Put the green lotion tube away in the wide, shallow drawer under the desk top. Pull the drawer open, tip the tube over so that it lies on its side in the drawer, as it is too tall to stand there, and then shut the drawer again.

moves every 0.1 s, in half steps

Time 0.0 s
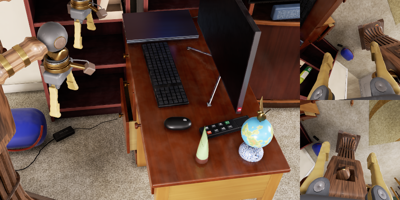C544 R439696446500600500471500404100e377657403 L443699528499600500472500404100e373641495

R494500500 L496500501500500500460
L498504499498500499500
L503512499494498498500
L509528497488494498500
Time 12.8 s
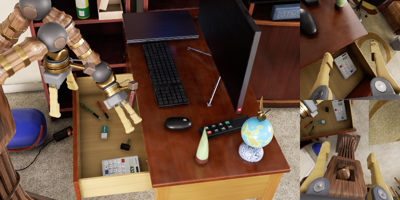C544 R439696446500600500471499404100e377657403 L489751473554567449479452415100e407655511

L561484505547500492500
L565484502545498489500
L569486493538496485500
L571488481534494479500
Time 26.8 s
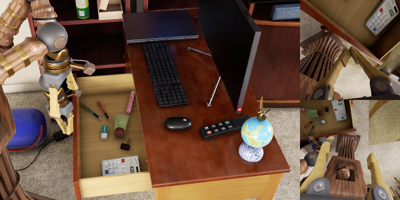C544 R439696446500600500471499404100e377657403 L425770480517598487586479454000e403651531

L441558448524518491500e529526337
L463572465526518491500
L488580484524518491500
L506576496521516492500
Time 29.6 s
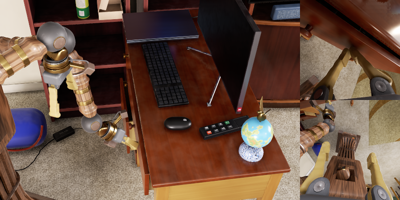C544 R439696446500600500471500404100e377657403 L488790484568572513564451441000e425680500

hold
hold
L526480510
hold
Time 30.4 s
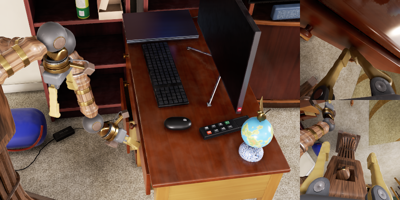C544 R438696446500600500471500404100e377657403 L489790484568572513563450441000e425681500

L536480512
L538480512
L538480512
L540480513
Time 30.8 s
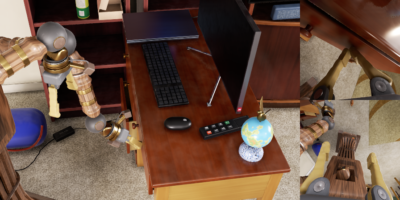C544 R438696446500600500471500404100e377657403 L491790484568572513564450441000e425681500

L538480512
L536480512
L534480513
L534480513
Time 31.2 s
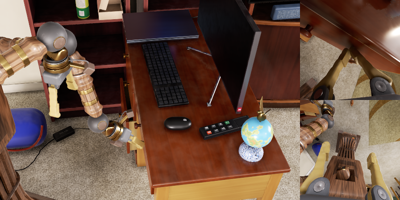C544 R438696446500600500471500404100e377657403 L493790485568572513563450441000e425682501

L532480512
L532480512
L536480514
L538480512
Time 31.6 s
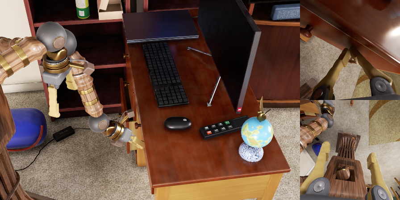C544 R438696446500600500471500404100e377657403 L493790485568572513564451441000e426682501

L497500501500500500500
hold
hold
hold
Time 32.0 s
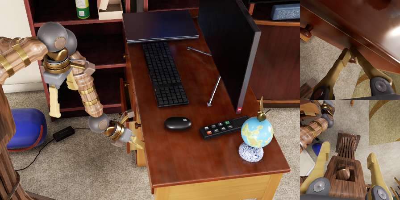C544 R439696446500600500471500404100e377657403 L493790485568572513564451441000e426682501

hold
hold
L489494501
L479488500500500500540
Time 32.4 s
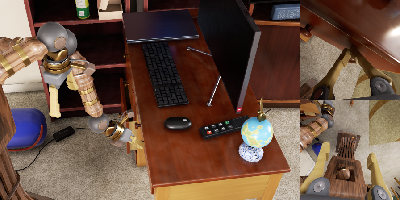C544 R439696446500600500471500404100e377657403 L493790484568572513563451441000e425682501

L457476497500500500540
L437466494500500500540
L415454490500500500540
L404448486500500500540
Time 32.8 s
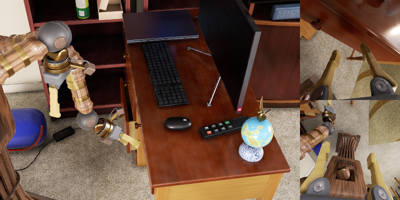C544 R439696446500600500471500404100e377657403 L482784483568572513563450441061e422675501

L404448486500500500540
L415454490500500500531
L435466494
L455476496
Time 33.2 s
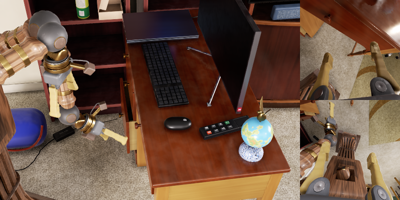C544 R439696446500600500471500404100e377657403 L469776481569572512563450441100e415666499

hold
hold
hold
hold
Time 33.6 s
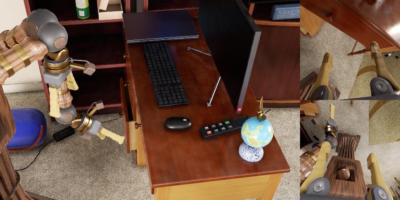C544 R439696446500600500471500404100e377657403 L467775480568572513563450441100e413664499

hold
hold
L496500501
hold
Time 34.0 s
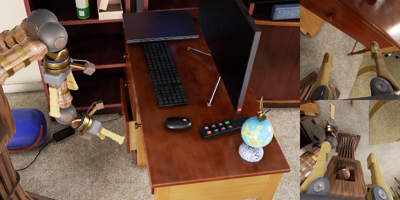C544 R439696446500600500471500404100e377657403 L467775480568572513563450441100e413664499

hold
L497500503
hold
L497500503
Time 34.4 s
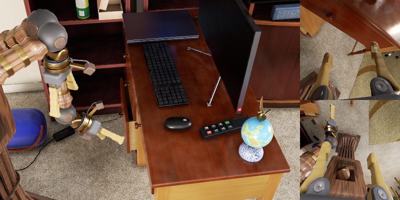C544 R439696446500600500471500404100e377657403 L467776481568572512563450440100e414664499

hold
hold
hold
hold
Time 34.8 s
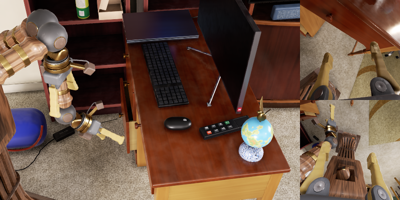C544 R439696446500600500471500404100e377657403 L467776481568572513563450441100e414665499

hold
hold
hold
hold
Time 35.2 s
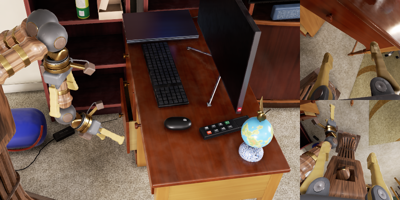C544 R439696446500600500471500404100e377657403 L467776481568572513563450441100e414665499

done
